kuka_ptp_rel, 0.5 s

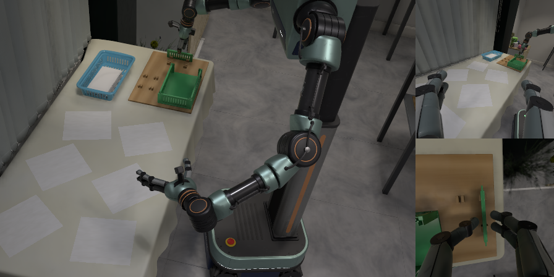R joints -6 42 71 37 -62 96, 378 -580 825, 10 -16 -98, -29 -95 12, 19, tips 0 -19 145, 12 18 147, -12 18 147. L joints 8 43 56 121 -86 -16, 490 381 1027, 38 -89 -23, -92 -40 1, 126, tips 0 75 145, 12 -74 147, -12 -74 147. Torso joints 873. Base. Camera 559 1332 2064, -14 -72 -68, -99 9 11

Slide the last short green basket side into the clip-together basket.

R: PTP_REL {A1 3.29, A2 -3.25, A3 -6.61, A4 -2.14, A5 2.90, A6 -3.43}
R: GRIP(14.2)
R: SET_thumb({thumb_x 0.0, thumb_y 3.6, thumb_z 0.7})
R: SET_index({index_x 0.0, index_y -4.1, index_z 0.0})
R: SET_middle({middle_x 0.0, middle_y -4.4, middle_z 0.1})
